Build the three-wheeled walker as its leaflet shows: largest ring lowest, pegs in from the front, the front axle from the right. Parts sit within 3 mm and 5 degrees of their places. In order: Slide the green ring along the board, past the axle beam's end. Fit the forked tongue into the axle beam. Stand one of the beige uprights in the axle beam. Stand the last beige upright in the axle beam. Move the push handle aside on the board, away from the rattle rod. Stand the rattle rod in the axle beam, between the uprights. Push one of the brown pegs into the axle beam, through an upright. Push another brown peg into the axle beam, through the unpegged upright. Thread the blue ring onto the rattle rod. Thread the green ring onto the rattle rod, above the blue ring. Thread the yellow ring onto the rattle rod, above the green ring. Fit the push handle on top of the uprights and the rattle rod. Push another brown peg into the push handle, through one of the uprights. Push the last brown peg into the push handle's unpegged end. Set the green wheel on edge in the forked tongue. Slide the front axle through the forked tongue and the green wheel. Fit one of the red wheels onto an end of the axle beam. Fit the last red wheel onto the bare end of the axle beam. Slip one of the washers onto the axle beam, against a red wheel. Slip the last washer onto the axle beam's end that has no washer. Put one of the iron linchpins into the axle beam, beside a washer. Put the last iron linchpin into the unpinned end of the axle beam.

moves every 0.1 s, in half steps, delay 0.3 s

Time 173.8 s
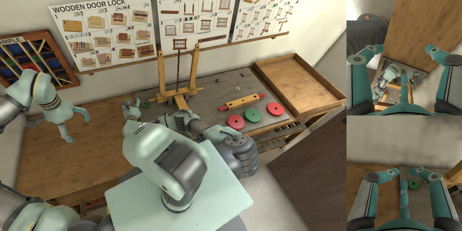C556 R444711412488524596595529505028t500478647i519511646m481511647e519678358 L404656337500600500405500530100t500558647i550471647m450471647e372606274

hold
hold
hold
hold
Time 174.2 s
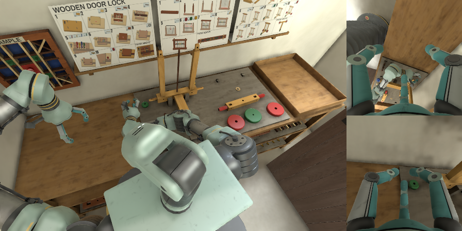C556 R443711412488524596596529505028t500478647i519511646m481511647e519678358 L402656336500600500404500530100t500558647i550471647m450471647e372606274

hold
hold
R505496497501496497500
R510494497503492494500
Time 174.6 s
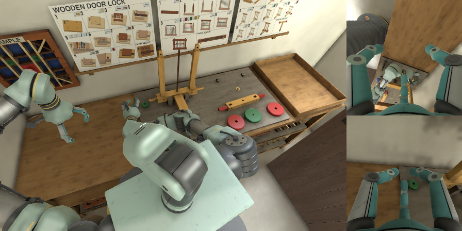C556 R443711412488524596596529505028t500478647i519511646m481511647e519678358 L403656336500600500405500530100t500558647i550471647m450471647e372606274

R516492496507482487500
R520490494510474481500
R523488492513466477500
R525488491516464474500
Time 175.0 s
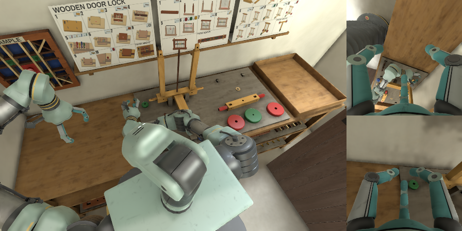C556 R444711412486524596596527508028t500478647i519511646m481511647e521678360 L403656336500600500404500530100t500558647i550471647m450471647e372606274

R527488490516462474500e568482534
R527490490516462474500
R528490492516460474500
R528492494516460474500
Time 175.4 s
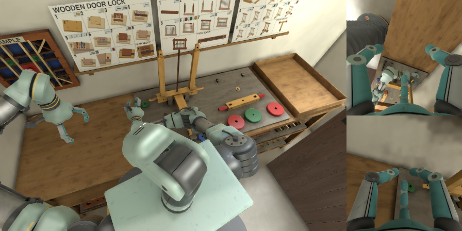C556 R446710411472520594596514526028t500478647i519511646m481511647e532677364 L403656336500600500405500530100t500558647i550471647m450471647e372606274

R531492495516460474500
R531494495516462474500
R531494495516462474500
R531496495516462471500
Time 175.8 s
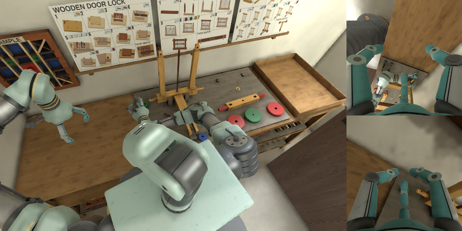C556 R450708410454517587588497547028t500478647i519511646m481511647e544673369 L403656336500600500404500530100t500558647i550471647m450471647e372606274

R532496497516460471500e560452527
R532496497516460474500e556450525
R533498498516460474500
R533498498516462474500
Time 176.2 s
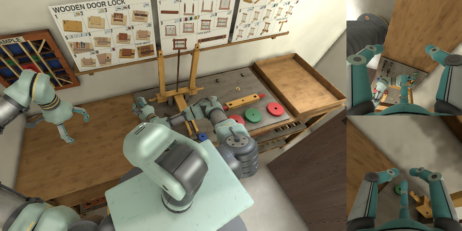C556 R454708409440518578575479563028t500478647i519511646m481511647e554667373 L403656337500600500404500530100t500558647i550471647m450471647e372606274

R531498499516462474500
R531500499516460474500
R531502499516460474500
R532502501517460473500
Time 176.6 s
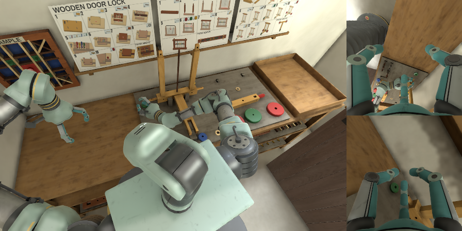C556 R459708408427522565556463575028t500478647i519511646m481511647e563659377 L403656337500600500404500530100t500558647i550471647m450471647e372606274

R532502501517462473500
R532502501517462473500
R531502499516460474500
R530502500515460472500
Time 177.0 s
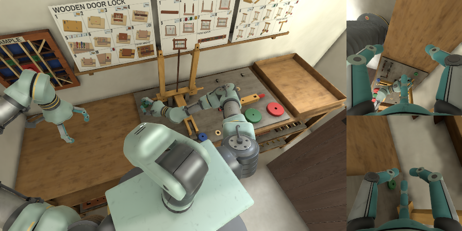C556 R463709408418528550532450580028t500478647i519511646m481511647e571652378 L403656337500600500404500530100t500558647i550471647m450471647e372606274

R530504502515460472500
R528504501517462473500
R530504500517462473500
R528506501517462473500
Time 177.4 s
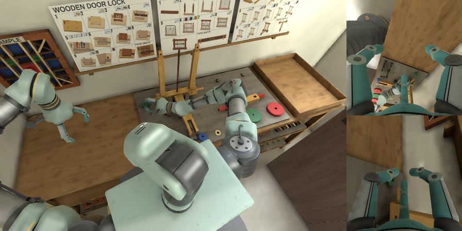C556 R468710408414536535506440579028t500478647i519511646m481511647e576646379 L403656337500600500404500530100t500558647i550471647m450471647e372606274

R529506503517462473500
R530508505516462471500
R530508502517462473500
R528506501517460473500
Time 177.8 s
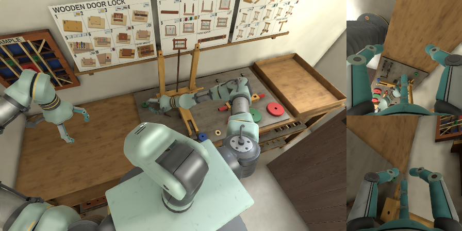C556 R472711408414547520481433572028t500478647i519511646m481511647e581648376 L403656337500600500404500530100t500558647i550471647m450471647e372606274

R524506499516460474500
R522506500517460473500
R522508500517462473500
R523508501517462473500
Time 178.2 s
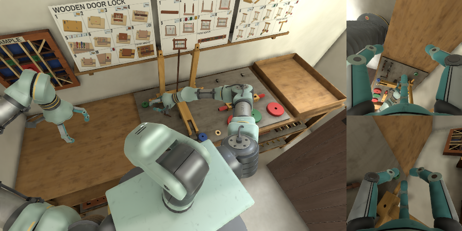C556 R477713409419558507456432559028t500478647i519511646m481511647e582652375 L403656337500600500404500530100t500558647i550471647m450471647e372606274

R522508502517462473500
R520508503517460473500
R519510501517460473500
R520510503517462473500
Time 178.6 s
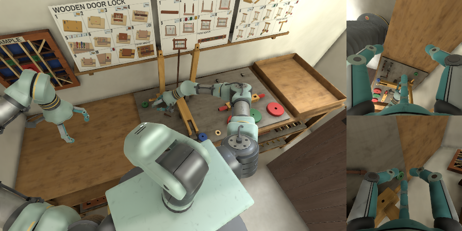C556 R480715409428569497436435541028t500478647i519511646m481511647e579650376 L403656337500600500404500530100t500558647i550471647m450471647e372606274

R519512501517462473500
R517510502517462473500
R517512502517462473500
R514512501517462473500
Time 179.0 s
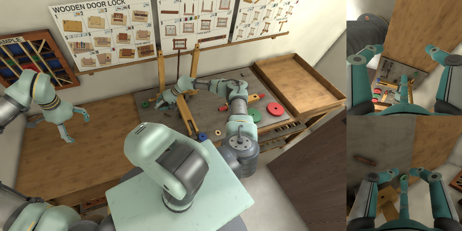C556 R484718410440580490420443519028t500478647i519511646m481511647e574648379 L403656337500600500404500530100t500558647i550471647m450471647e372606274

R514512501519462472500
R513512500519462472500
R514512501519462472500
R512514501517462473500
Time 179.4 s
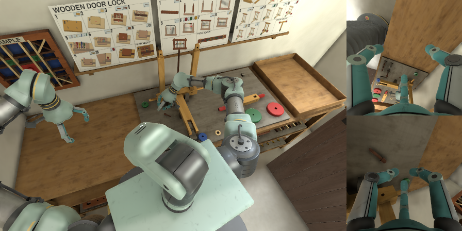C556 R487721410455589487411455496028t500478647i519511646m481511647e568646380 L403656337500600500404500530100t500558647i550471647m450471647e372606274

R512514501517462473500
R509514500516464471500
R510514502519464472500e447486507
R507514501519464472500e448488505
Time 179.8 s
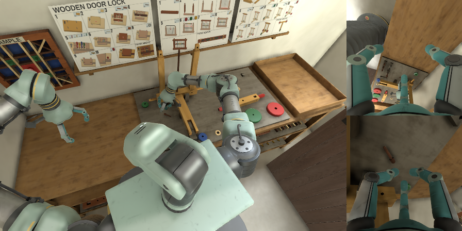C556 R489723411472595488409470473028t500478647i519511646m481511647e562644382 L403656337500600500404500530100t500558647i550471647m450471647e372606274

R509514500518464475500
R508512498515470476500
R506508499511476483500
R504506498507484487500
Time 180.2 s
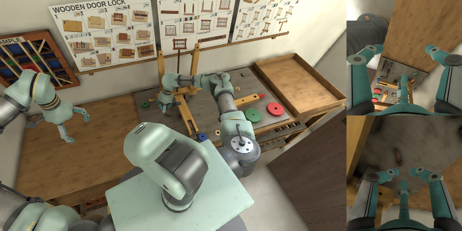C556 R491726412489599494413488452028t500478647i519511646m481511647e555642383 L403656337500600500404500530100t500558647i550471647m450471647e372606274

R504502498
hold
hold
hold
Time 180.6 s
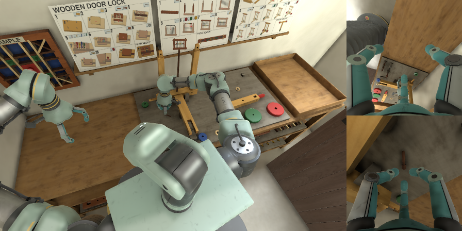C556 R492728412499600499419499441028t500478647i519511646m481511647e551642383 L403656337500600500404500530100t500558647i550471647m450471647e372606274

R501514497
R499532498503498501500
R498548496
R499552498
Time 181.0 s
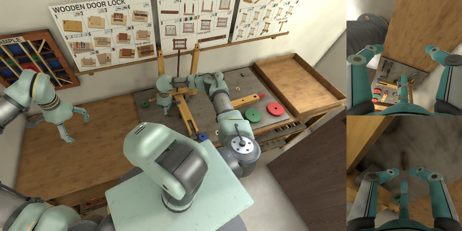C556 R492729412500600500420500440028t500478647i519511646m481511647e551642383 L403656337500600500404500530100t500558647i550471647m450471647e372606274

R501544497
R501534497
hold
hold
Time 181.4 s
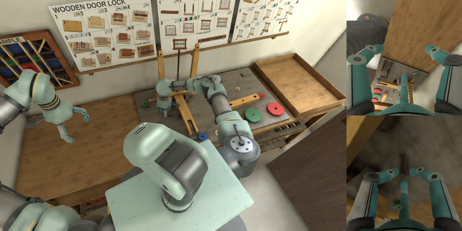C556 R492737412500600500420500440028t500478647i519511646m481511647e549647381 L403656337500600500404500530100t500558647i550471647m450471647e372606274

R501500497
Rt500504500i497498500m504498500
Rt500505500i496498500m505498500
Rt500505500i496498500m505498500
Rt500505500i496498500m505497500
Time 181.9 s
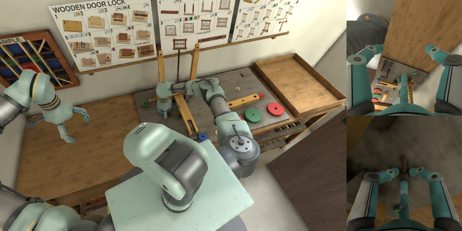C556 R492739412500600501420500440027t500478647i519511646m481510647e548649381 L403656336500600500404500530100t500558647i550471647m450471647e372606274

Rt500505500i496498500m505497500
Rt500505500i496497500m505497500
Rt500500499i500499500m505497500
Rt500502499i498498499m502499499
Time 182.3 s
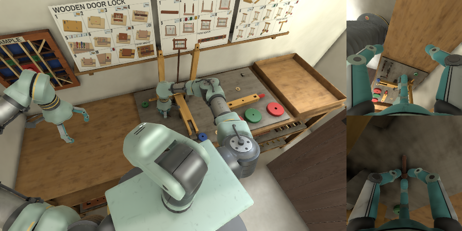C556 R491739412500600501420500440016t500485647i514509647m487508647e548649381 L403656337500600500404500530100t500558647i550471647m450471647e372606274

R504500498t500508496i492495495m507496495
Rt500513495i486491492m512493492
Rt500514493i483489490m515492490
Rm514492491
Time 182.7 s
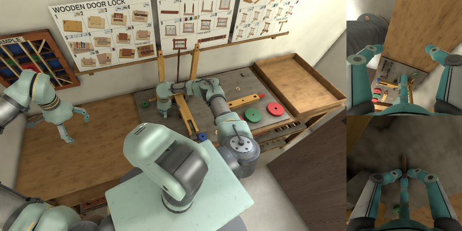C556 R492739412500600501420500440012t500486647i514508647m490505647e548649381 L403656336500600500404500530100t500558647i550471647m450471647e372606274

hold
Rt500509496i490491494m509495495
hold
Ri490490494
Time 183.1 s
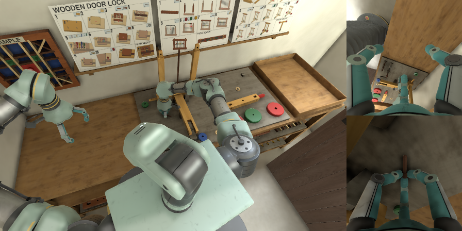C556 R492739412500600501420500440008t500488646i511509646m492505645e548649381 L403656337500600500405500530100t500558647i550471647m450471647e372606274

Rt500511495i489489493m510494494
Rt500512494i487488492m512493493
Rt500513493i486487490m513492492
hold
Rm513493492
R501492497t500509496i491490494m508496496
R501480497
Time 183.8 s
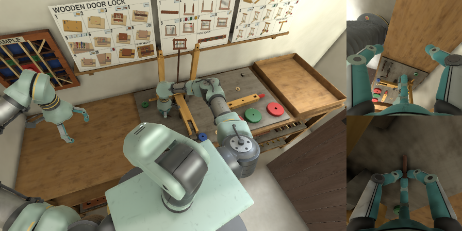C556 R492739412500600501420500440008t500488646i512508646m492505646e548649381 L403656337500600500404500530100t500558647i550471647m450471647e372606274

R501466497t500509495
R502452499i490489493
R504450498499496498500
R504456498499486494500
R501466497497474490500
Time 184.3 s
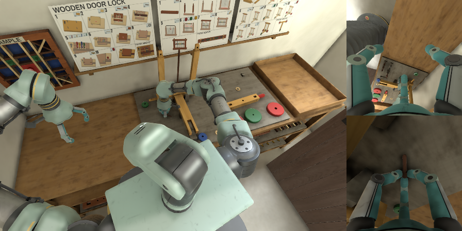C556 R492736412500600501420500440009t500487647i512508646m492505646e549647382 L403656337500600500404500530100t500558647i550471647m450471647e372606274

R501476497497462486500
R501480497496456484500t500511495i489489493m508496495
R503482496497454481500
R503484496497454481500i489489492
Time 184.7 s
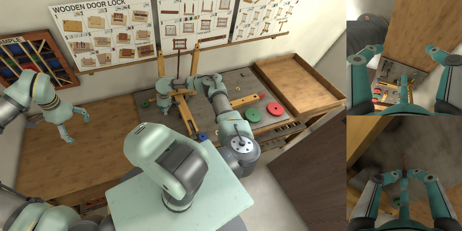C556 R492730412503600500426502433009t500487646i513507646m492505646e548643382 L403656337500600500404500530100t500558647i550471647m450471647e372606274

R502486495497454481500t501512494i488488492m509495495
R502486495495454482500
R502486495495454482500t501512494i487488491
R502488495494454480500t501512494m509495494e456496494
